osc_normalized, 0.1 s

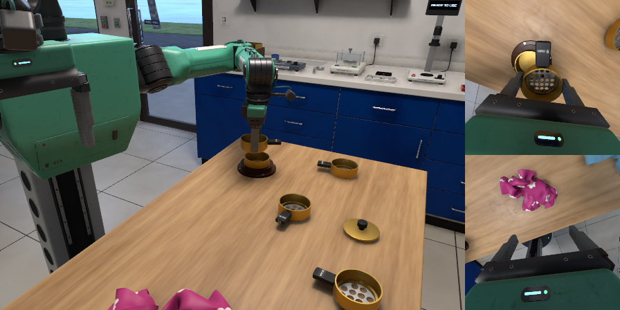R 488 -212 329, 0 0 -100, 0 -100 0, 110. L 354 402 106, 0 -2 -100, 52 -85 2, 80. Base. Camera 900 -332 497, -59 68 -43, 75 66 0

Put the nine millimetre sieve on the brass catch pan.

[0.000, 0.000, 0.000, 0.000, 0.000, 0.000, -1.00, 0.002, 0.023, -0.001, 0.000, 0.000, 0.000, -0.09, 0.000, 0.000, 0.000]
